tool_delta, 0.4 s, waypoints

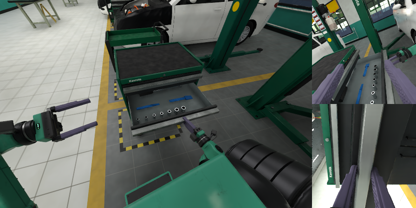R 179 576 350, -47 13 88, 5 99 -11, 26. L -230 301 214, 87 7 49, 45 32 -83, 80. Camera 1327, 0 77 64, 100 0 0

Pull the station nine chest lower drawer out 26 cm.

R500501499499500500528 L500500500500500500500
